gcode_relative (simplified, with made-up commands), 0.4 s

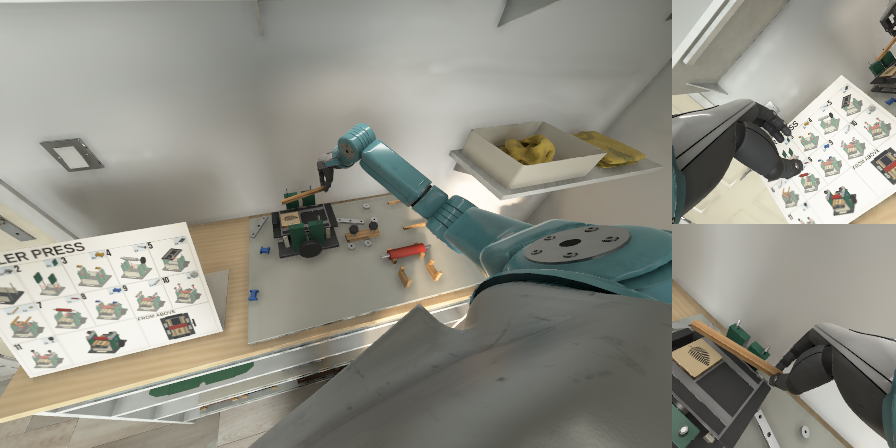R 581 -356 1065, 7 13 -99, 98 -21 4, 1, tips 15 34 125, 16 56 126, 6 45 63. L 449 294 1184, 43 -20 -88, -80 37 -47, 40, tips 15 -19 124, 24 -75 125, 6 -74 125. Base. Head -36 47. Camera 94 -47 1503, 55 -40 -73, -59 -81 0

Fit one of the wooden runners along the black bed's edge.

T1 G91 G1 X20.8 Y3.9 Z-24.4 A0.2 B0.2 C-7.4 S0.0
T1 M100 (thumb) 0.0 -0.9 -0.1
T1 M100 (index) -0.7 0.5 -0.1
T2 G91 G1 X0.0 Y0.0 Z0.0 A0.0 B0.0 C0.0 S40.0
